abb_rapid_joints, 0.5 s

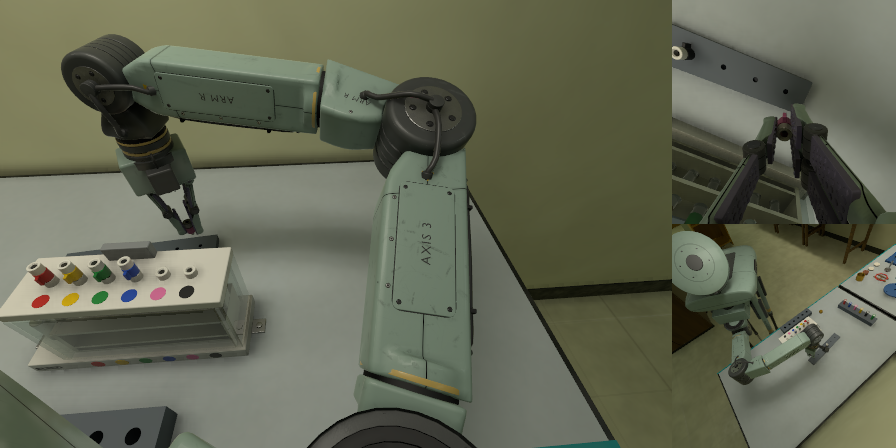R joints -9 110 -80 100 -68 95 54, 450 431 100, 0 0 -100, 85 -53 0, 13. Torso joints 611. Base. Head 26 46. Camera 228 35 482, 62 30 -72, 44 -90 0
MoveAbsJ [-9.1,110.3,-80.5,100.0,-68.5,95.4,54.0], vmax, fine, tool0;
g_MoveTo 12.6;
Set_torso [611.3];
Set_base [0.0,0.0,0.0];
Set_head [26.0,46.0];

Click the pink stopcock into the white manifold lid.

MoveAbsJ [-8.0,109.3,-68.8,102.8,-65.8,105.2,14.8], vmax, fine, tool0;
g_MoveTo 7.4;
Set_torso [610.3];
Set_base [-0.1,0.1,0.0];
